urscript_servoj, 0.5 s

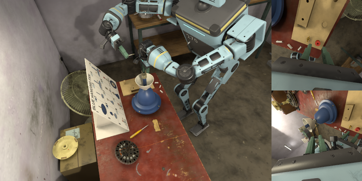R joints 126 46 -97 83 -30 65 30, 556 -139 1039, -11 84 -53, -18 -54 -82, 13. L joints 92 -11 -77 79 58 -101 -104, 425 -143 831, 5 -1 -100, -14 -99 0, 35. Torso joints 393. Camera 958 695 1733, -31 -60 -74, -83 54 -9
servoj([2.1912, 0.8104, -1.6974, 1.4554, -0.5215, 1.1398, 0.5208]) # right
rq_move(224) # right
servoj([1.6100, -0.1937, -1.3395, 1.3853, 1.0156, -1.7603, -1.8231]) # left
rq_move(174) # left
set_torso([0.393])

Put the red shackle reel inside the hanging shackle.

servoj([2.1906, 0.8104, -1.6973, 1.4559, -0.5221, 1.1386, 0.5199]) # right
rq_move(255) # right
servoj([1.5978, -0.2195, -1.3312, 1.3110, 1.0424, -1.7539, -1.8542]) # left
